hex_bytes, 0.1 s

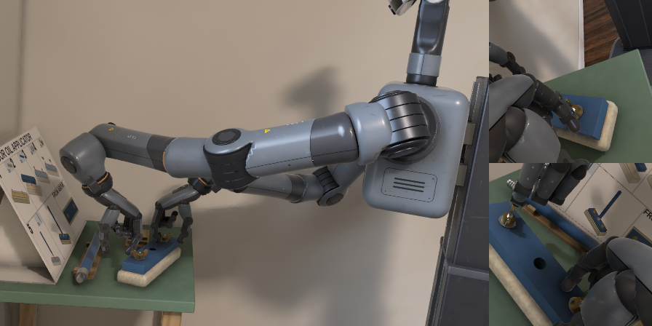R -130 461 1331, 1 100 -1, -100 0 -7, 22, tips 17 20 123, 26 73 125, 6 44 75, -13 40 67. L -225 451 1195, -6 100 -5, -85 -8 -52, 19, tips 17 -20 123, 25 -66 124, 6 -44 75, -13 -40 67. Base. Camera 527, 2 19 98, 99 -11 0

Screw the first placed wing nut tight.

800800800800800800C268008008008008008008008008008008008007E07E37FD800800800C698008008008007F4800800800800800800800800800800
